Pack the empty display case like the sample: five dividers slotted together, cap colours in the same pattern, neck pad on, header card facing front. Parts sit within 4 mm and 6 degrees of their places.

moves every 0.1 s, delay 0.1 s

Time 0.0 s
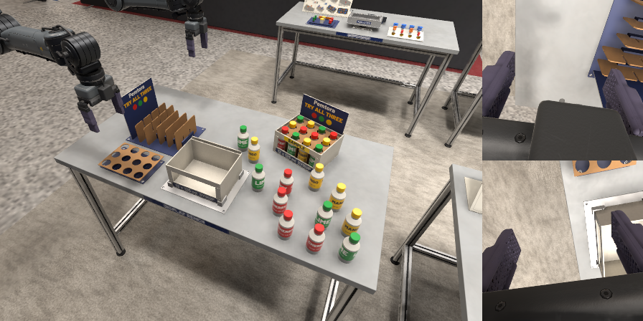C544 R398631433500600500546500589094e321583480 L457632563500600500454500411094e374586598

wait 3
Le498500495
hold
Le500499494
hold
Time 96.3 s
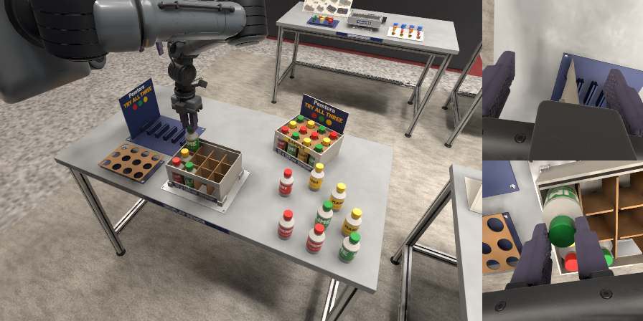C544 R454666464501600499589499454027e498560421 L401640582504600505592498460094e367609501

R500533500
R500524500
R501514500
R501507500
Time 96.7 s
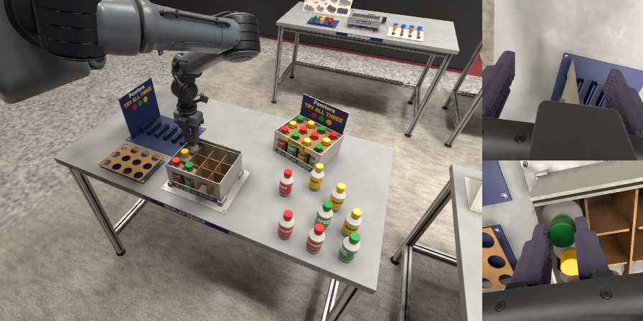C544 R454679464501600499589499454027e495567421 L401640582504600505592498460094e367609501

hold
hold
hold
R500500500500500500523
hold
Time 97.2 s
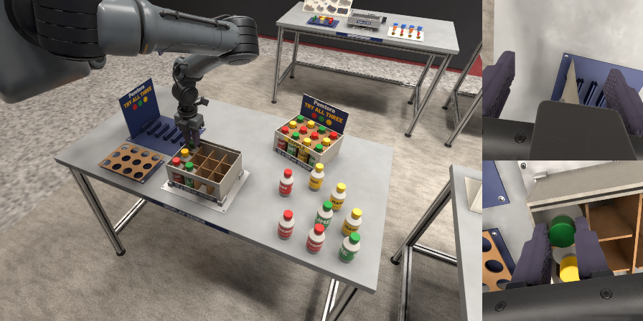C544 R454680464501600500589499454027e495567421 L401640582504600505592498460094e367609501

hold
hold
hold
hold
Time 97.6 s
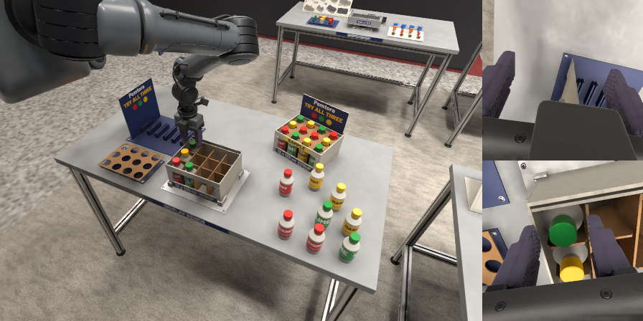C544 R454680464501600500589499454050e495567421 L401640582504600505592498460094e367609501

R502496497
R506488494
R515483486e515485486
R526484475e523481474
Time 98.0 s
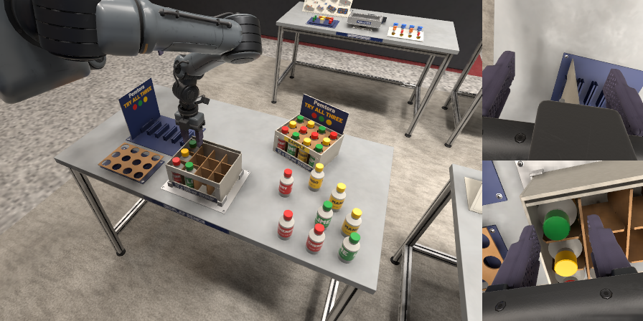C544 R457676461501600500589499454050e499563418 L401640582504600505592498460094e367609501

R533488467e526482464
R536493464e524486459
R536496464e521489456
R537498463e519488453
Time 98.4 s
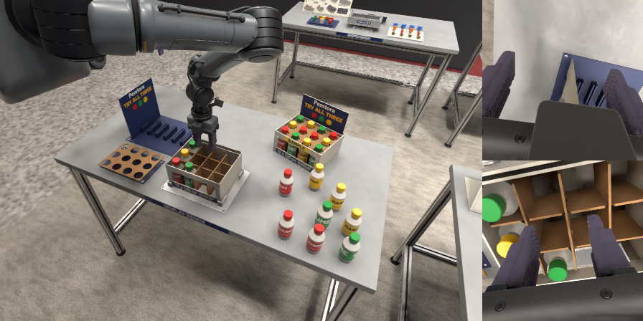C544 R471672445501600500589499454050e509557400 L401640582504600505592498460094e367609501

R537500463e515495448
R537501464e511499446
R537500463
R537500464e504495448
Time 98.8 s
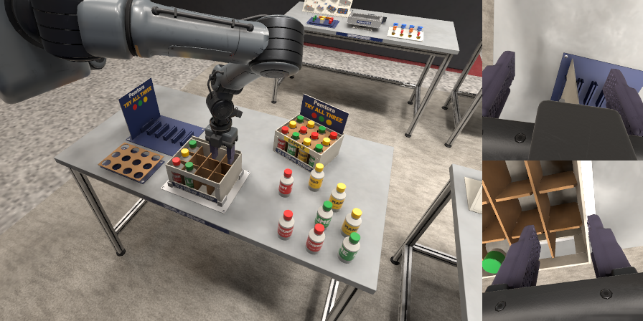C544 R487672428501600500589499454050e513555377 L401640582504600505592498460094e367609501

R537500464e500497448
R537501463
R537500464
R537500464
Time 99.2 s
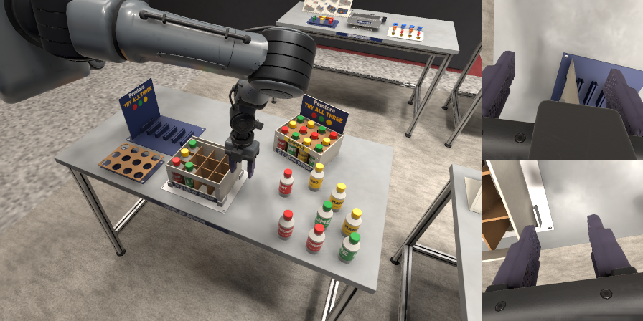C544 R503672411501600500589499454050e511553356 L401640582504600505592498460094e367609501

R537501464501500501500
R537501464
R537502463
R537504464
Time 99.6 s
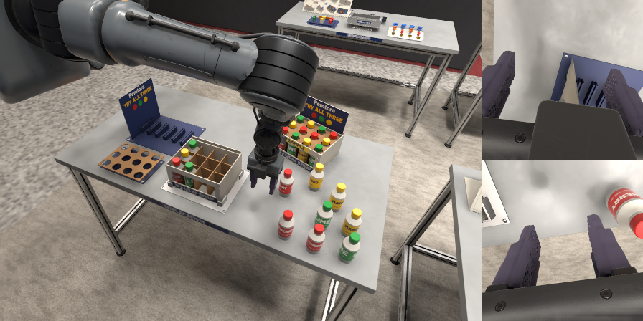C544 R519672394500600501589501454050e506550342 L401640582504600505592498460094e367609501

R534507466
R530510470
R522512478
R513513487
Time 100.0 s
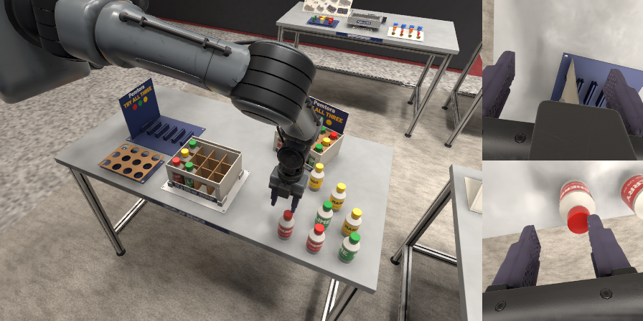C544 R531676380499600501589501454050e505551338 L401640582504600505592498460094e367609501

R506511495
R502505499
R500501500
hold
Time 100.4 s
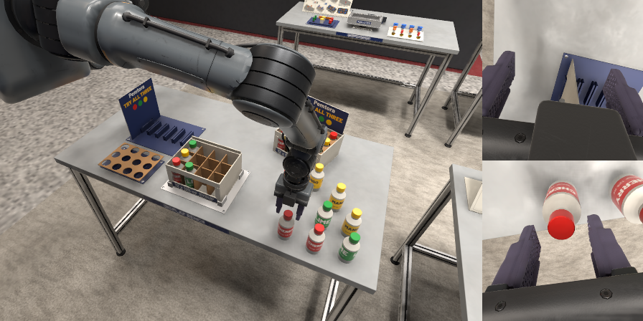C544 R533679379500600500589500454050e505552340 L401640582504600505592498460094e367609501

hold
R500506501500500500460
R500511502500500500460
R500508502500500500460
hold
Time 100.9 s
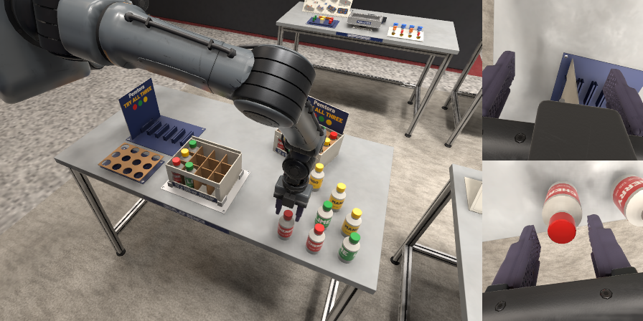C544 R533682380500600500589501454043e506554342 L401640582504600505592498460094e367609501

R500500500500500500464
hold
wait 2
R500499500
R500496501
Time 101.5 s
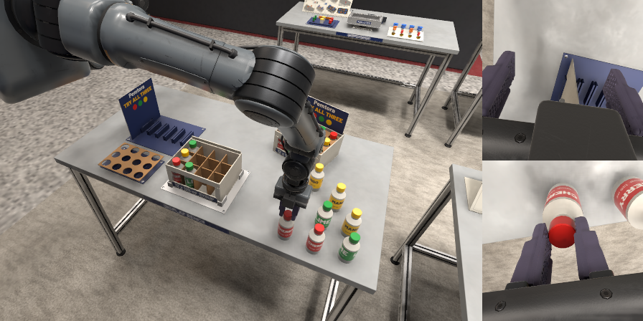C544 R533682380500600500589500454027e506554342 L401640582504600505592498460094e367609501

R502488505
R505479510
R507467517
R506459522
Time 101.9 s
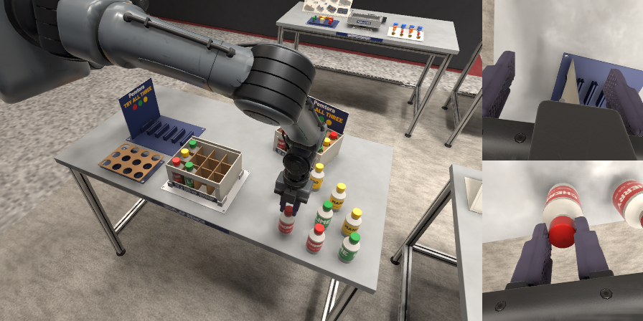C544 R534676383500600500589500454027e506551340 L401640582504600505592498460094e367609501

R502456527
R495458530
R485463532
R475469533
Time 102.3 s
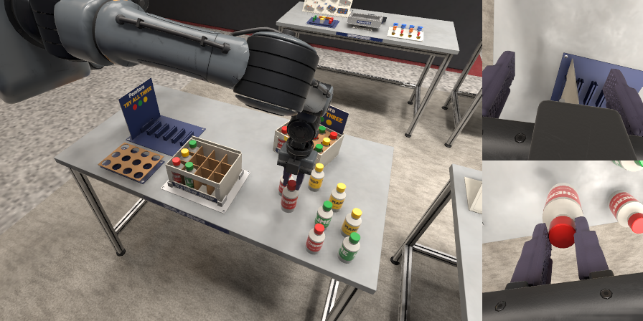C544 R534657395500600500589500454027e506546340 L401640582504600505592498460094e367608501

R467477532
R461484531e507495518
R457491530500500500500
R455496527
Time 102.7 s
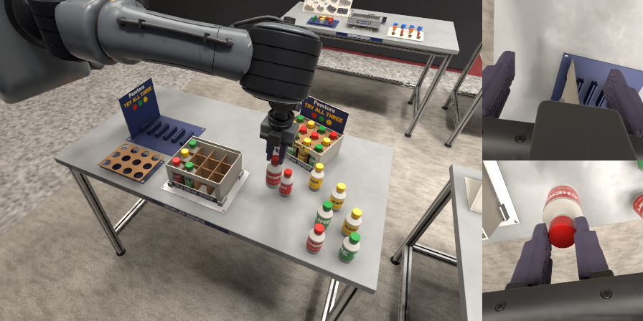C544 R519648409500600500589500454027e509544346 L401640582504600505592498460094e367609501

R453499525
R453499525
R454499526
R454500526e505504540
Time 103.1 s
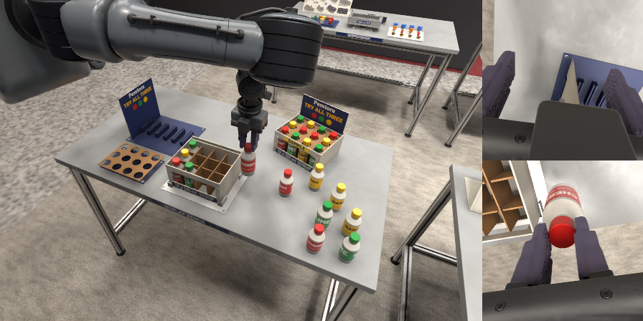C544 R499647422500600500589500454027e512546359 L401640582504600505592498460094e367609501

R453500525e503503544
R453500525e500506547
R453501525e497507550
R454503525
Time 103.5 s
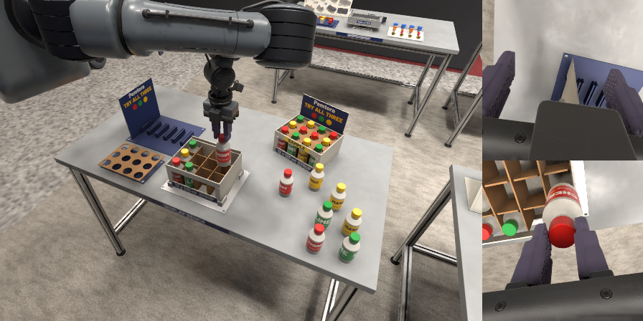C544 R479647434500600500589500454027e513549380 L401640582504600505592498460094e367609501

R459504523
R464506519
R475509513
R485510508
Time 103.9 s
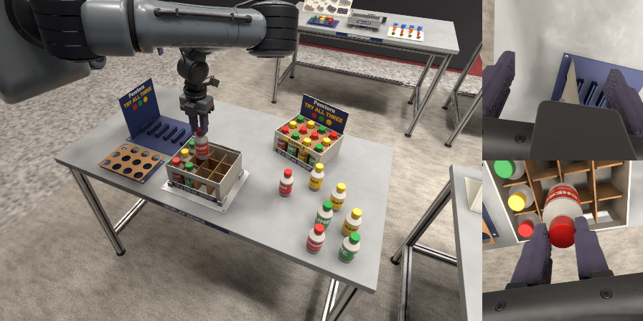C544 R462650444500600500589500454027e510553398 L401640582504600505592498460094e367609501

R494506503
R499501501
hold
hold
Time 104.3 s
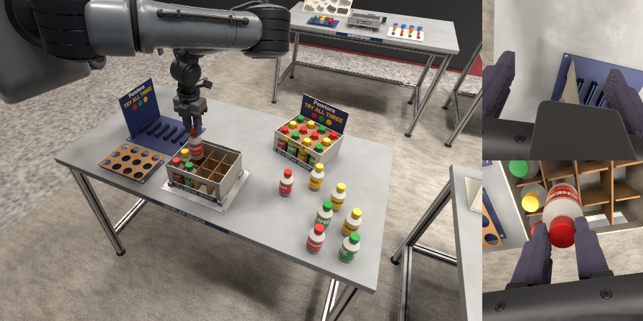C544 R459652445500600500589500454027e509555400 L401640582504600505592498460094e367609501

R500501500
R500502500
R500505500
R500508500
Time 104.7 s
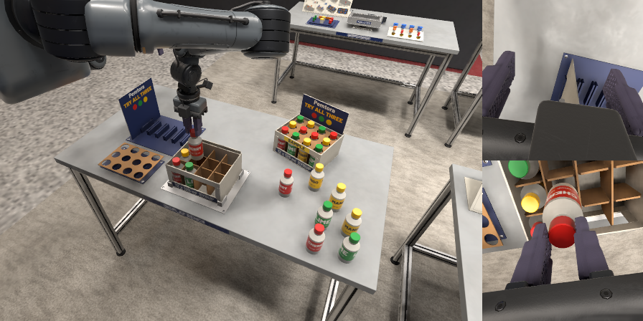C544 R459653445500600500589500454027e509556400 L401640582504600505592498460094e367609501

R500510500
R500512500
R500520500
R500529500e496513503
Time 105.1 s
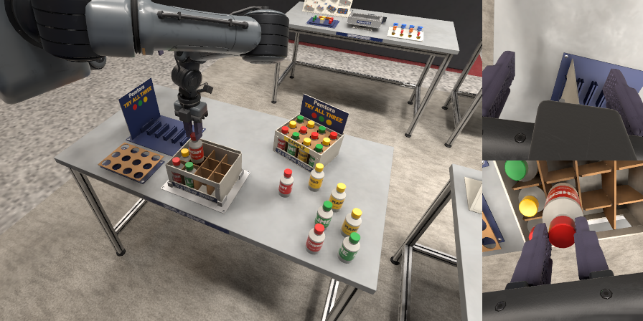C544 R459658445500600500589500454027e508560400 L401640582504600505592498460094e367609501

R500536500
R500538501
R500533500
R500524499
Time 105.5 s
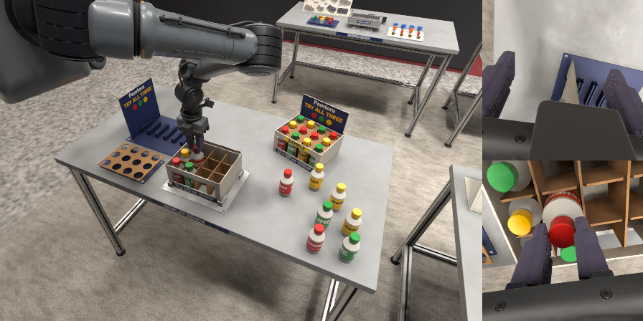C544 R459675445500600500589500454027e505568401 L401640582504600505592498460094e367609501

R500514500
R500507500
R500502500
hold
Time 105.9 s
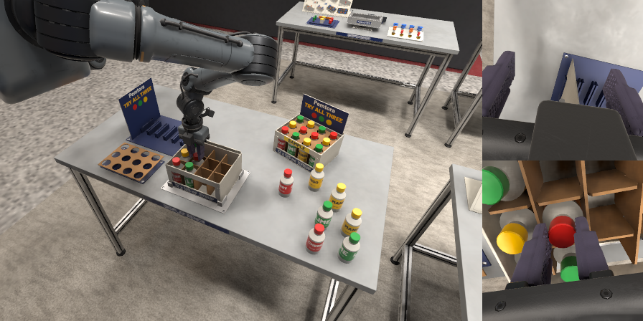C544 R459680445500600500589500454027e504570401 L401640582504600505592498460094e367609501

hold
R501500500500500500523
hold
hold
hold
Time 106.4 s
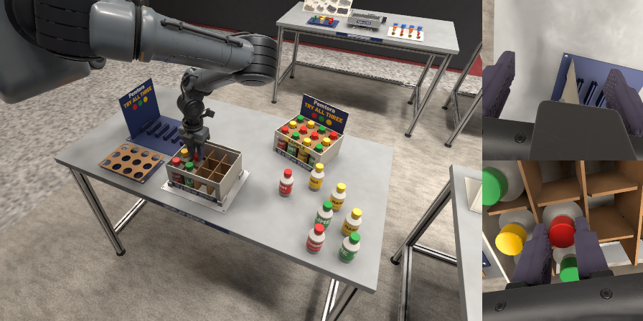C544 R459680445500600500589500454034e504570401 L401640582504600505592498460094e367609501

hold
hold
R502495500
R508487498
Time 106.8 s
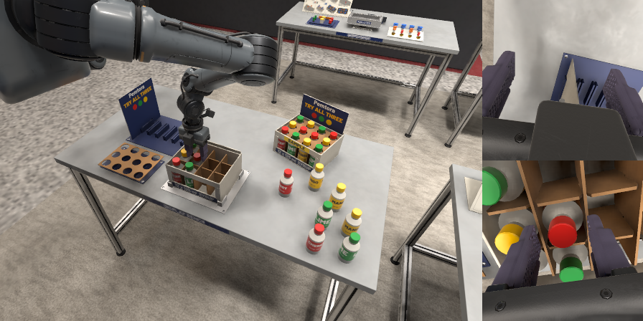C544 R460680445500600500589500454050e504570401 L401640582504600505592498460094e367609501

R521483495
R536484492
R546487489
R550492488
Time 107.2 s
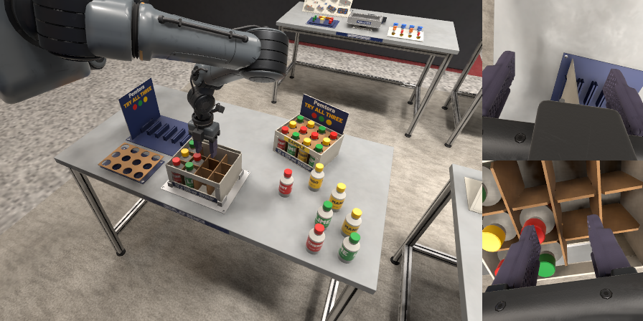C544 R474673441500600500589500454050e510563390 L401640582504600505592498460094e367609501

R551496488e509484472
R552499489
R552499489
R552500488
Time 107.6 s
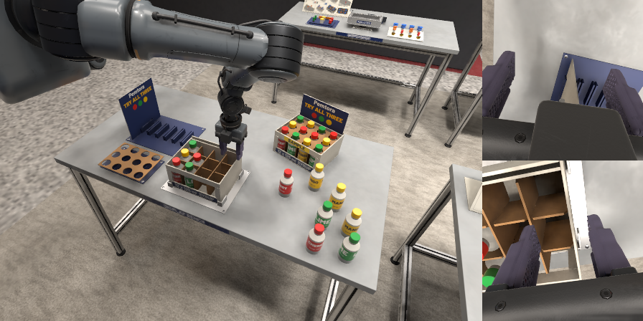C544 R496672435500600500589500454050e512557378 L401640582504600505592498460094e367609501

R552500488
R552501488
R551502488
R551504489e500497497
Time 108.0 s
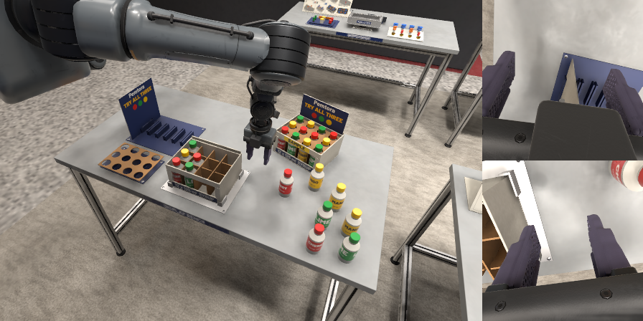C544 R519672429500600500589501454050e513555372 L401640582504600505592498460094e367609501

R548507489e500499503
R543510491
R532513492
R518514496
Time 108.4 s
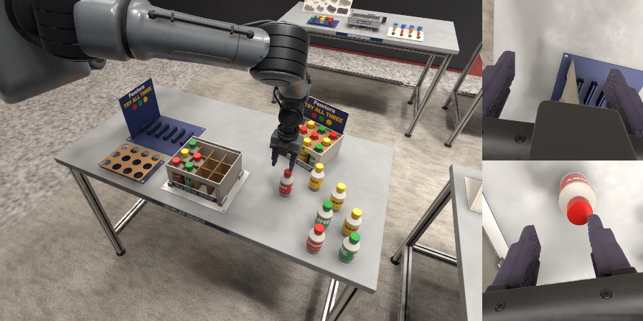C544 R538676424500600500589501454050e512557375 L401640582504600505592498460094e367609501

R508511498
hold
hold
R500500500
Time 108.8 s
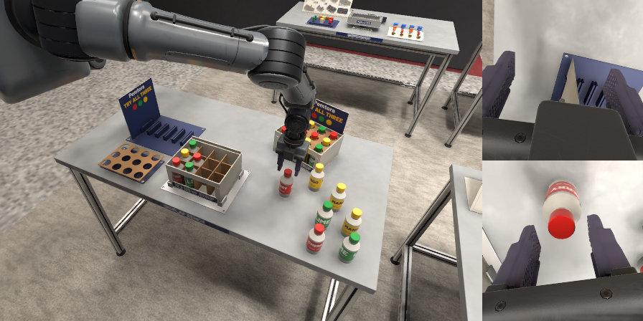C544 R540679423500600500589500454050e512558376 L401640582504600505592498460094e367609501

hold
R500504501500500500460
R500509502500500500460
R500510503500500500460
R500505501
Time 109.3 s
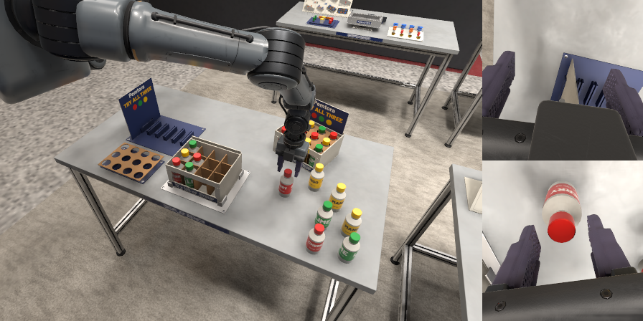C544 R540682424500600500589500454050e511560378 L401640582504600505592498460094e367609501

hold
R500500500500500500460
R500500500500500500472
hold
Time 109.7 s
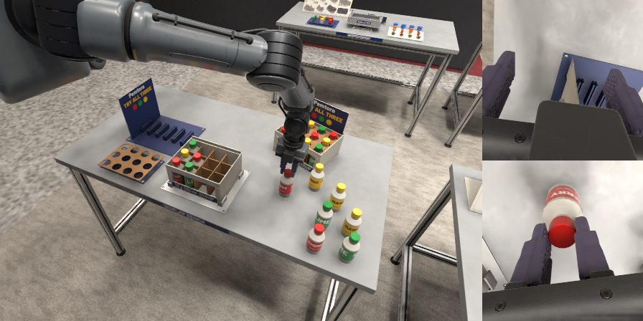C544 R540682424500600500589500454027e511561378 L401640582504600505592498460094e367609501

R500499500
R500498500
R500491501
R500480501
R498468500
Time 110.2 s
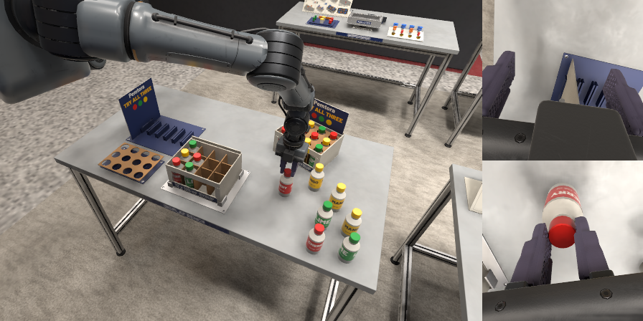C544 R539680424500600500589500454027e512558377 L401640582504600505592498460094e367609501

R494456501
R485450503
R476452504
R466460505
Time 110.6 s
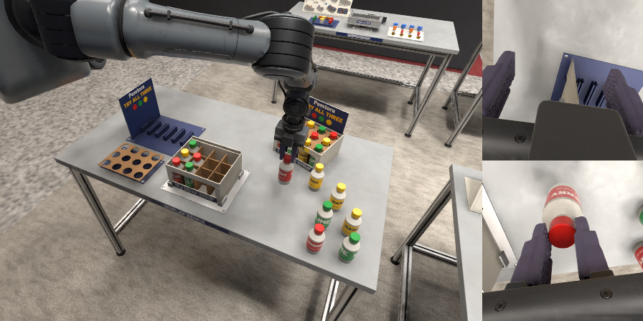C544 R535660425500600500589500454027e513548367 L401640582504600505592498460094e367609501

R457468508e501485493
R451478509e501489501
R448487509
R446494509
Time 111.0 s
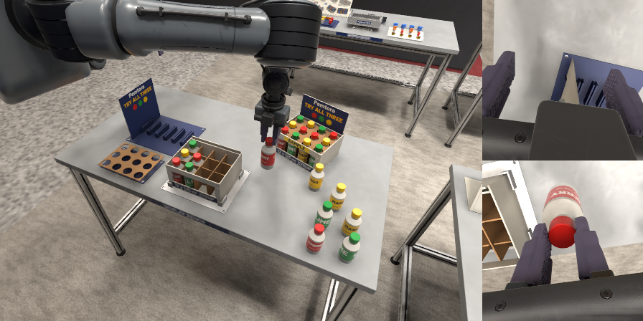C544 R516648429500600500589500454027e513543365 L401640582504600505592498460094e367608501

R445499510
R445500510
R445502510
R448504509e498504533
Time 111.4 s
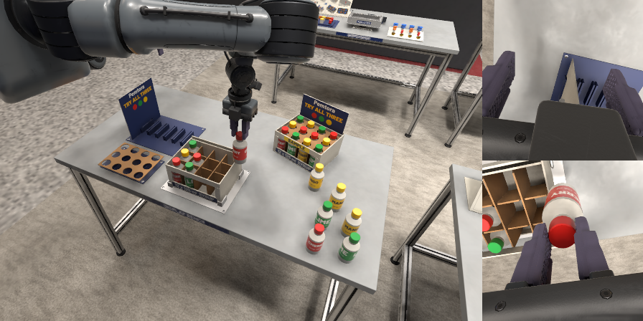C544 R492647435500600500589500454027e514546375 L401640582504600505592498460094e367608501

R453505508e496506534
R463507507e496510527
R475510504e495510521
R488508502
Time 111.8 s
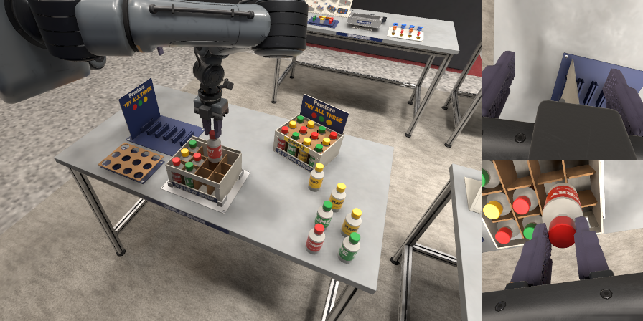C544 R473651439500600500589500454027e513549387 L401640582504600505592498460094e367609501

R496504500
hold
hold
hold
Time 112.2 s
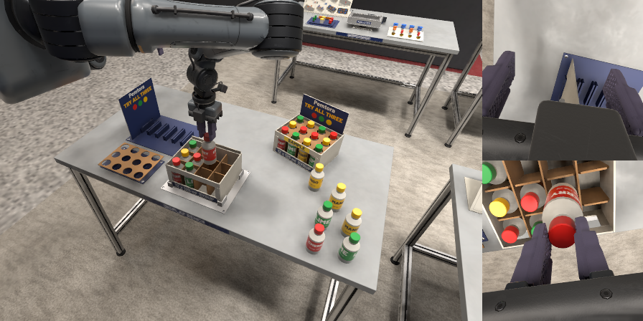C544 R471652439500600500589500454027e512550388 L401640582504600505592498460094e367609501

R501500501
R501502501
R500505501
R499508500
R499510499
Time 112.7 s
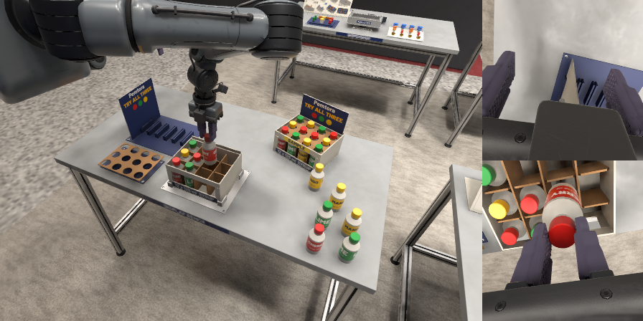C544 R471654439500600500589500454027e512551388 L401640582504600505592498460094e367609501

R500512499
R501520500
R500529501
R500536500
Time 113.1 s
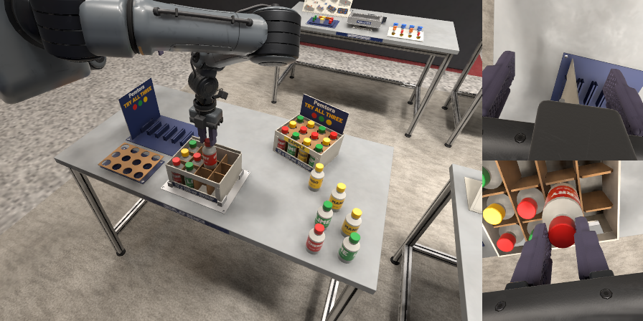C544 R472662439500600500589500454027e511557390 L401640582504600505592498460094e367609501

R500538500
R500533500
R500524500e495512506
R501514500
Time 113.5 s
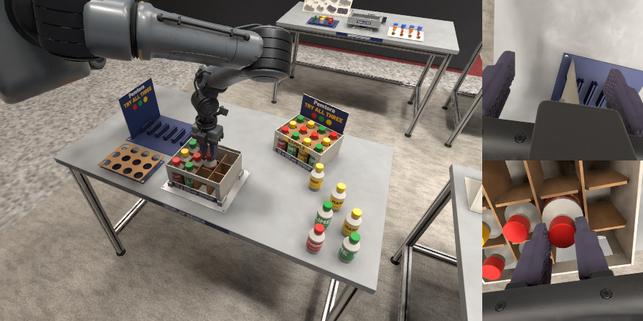C544 R471677439500600500589500454027e509565392 L401640582504600505592498460094e367609501

R501506500
R500502500
hold
hold
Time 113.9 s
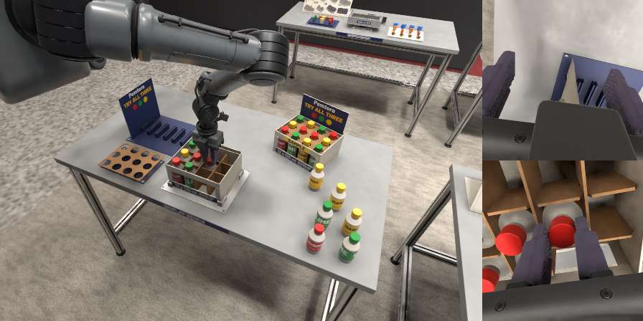C544 R471680439500600500589500454027e508566392 L401640582504600505592498460094e367609501

hold
R500500500500500500523
hold
hold
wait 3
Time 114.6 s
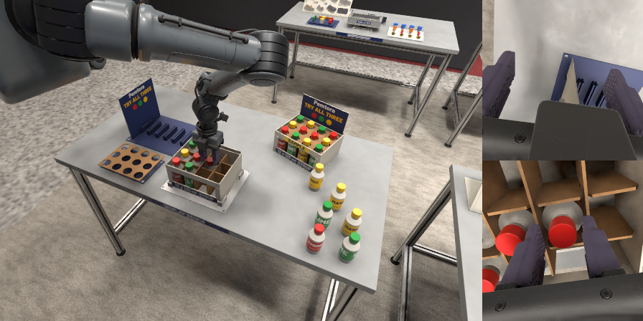C544 R471680439500600500589500454050e508566392 L401640582504600505592498460094e367609501

R503495498
R507486494
R517482486
R530484476
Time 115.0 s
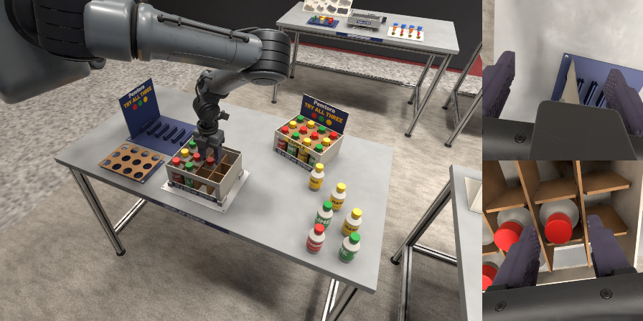C544 R473676437500600500589500454050e510562387 L401640582504600505592498460094e367609501

R539488468
R541493466
R541497466e502486457
R542499465e500485459
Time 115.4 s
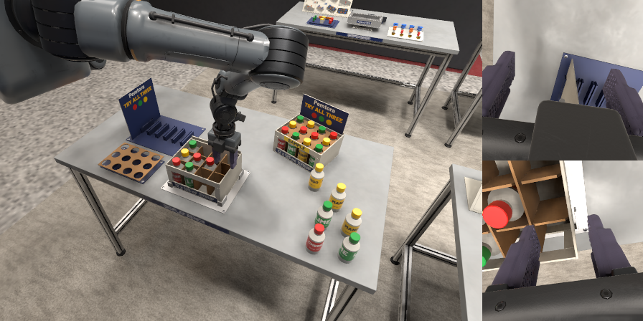C544 R490672423500600500589500454050e512555367 L401640582504600505592498460094e367609501

R542500465e497489460
R542500465e493498458
R542500466
R542500466
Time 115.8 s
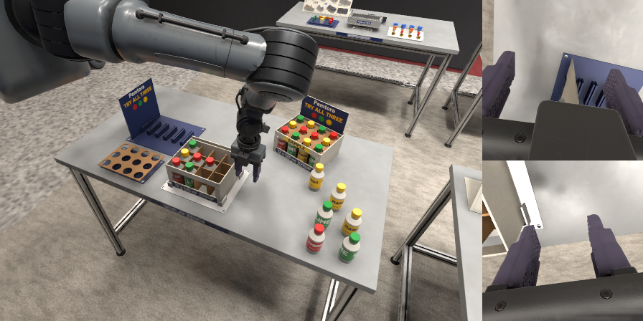C544 R508672407500600500589500454050e509552349 L401640582504600505592498460094e367609501

R543500466
R542500465
R542500465
R542501466
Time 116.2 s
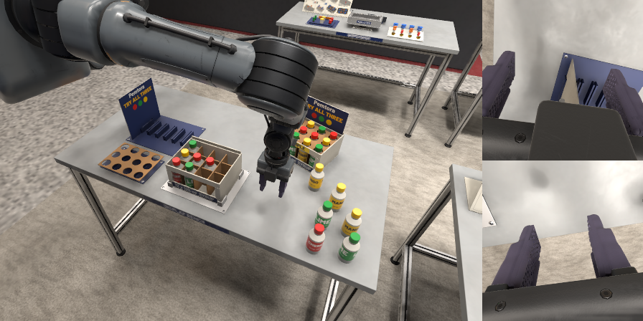C544 R526672391500600500589500454050e506550340 L401640582504600505592498460094e367609501

R542502466
R542503466
R539506468e502501505
R535510471
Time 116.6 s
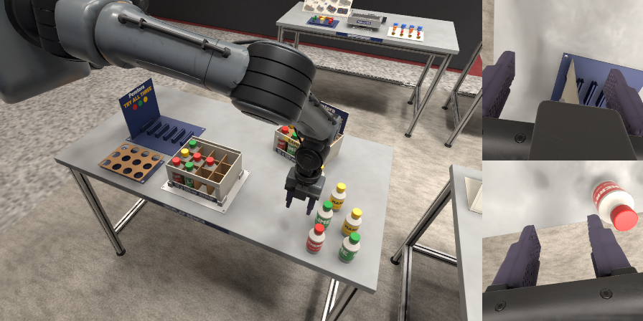C544 R544673375500600500589501454050e505551339 L401640582504600505592498460094e367608501

R527513479
R516515487
R507511495
R502505498
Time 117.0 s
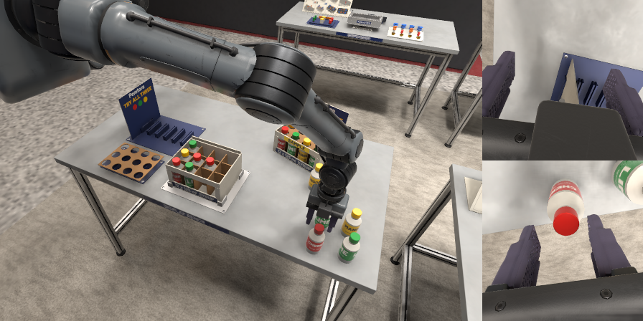C544 R553679366499600500589501454050e507554344 L401640582504600505592498460094e367608501

hold
R500500500
hold
R500503501500500500460
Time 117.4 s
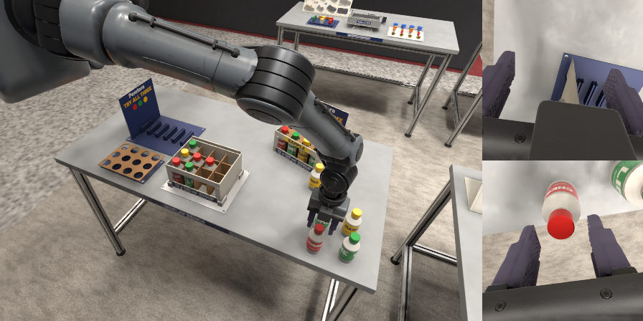C544 R553679366500600500589500454050e507554344 L401640582504600505592498460094e367608501

R500509502500500500460
R499510502500500500460
R499505501
R501501500500500500460
